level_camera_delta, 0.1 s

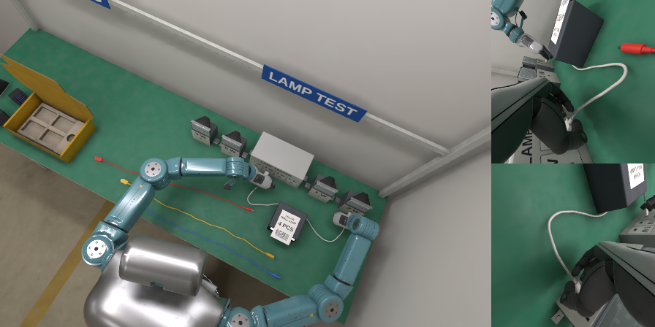R 494 1256 242, 58 79 19, -78 48 40, 4, tips 18 33 107, 18 61 108, 7 43 74. L 156 1258 408, 20 90 39, -89 0 45, 9, tips 18 -29 107, 18 -64 108, 6 -44 73. Base. Camera 1289, 6 93 35, 100 -6 0

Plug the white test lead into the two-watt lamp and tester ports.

R500500500500500500496t499505500i500495500m500500500 L499499500500500500493t500495500i500505500m500500500 B500500500
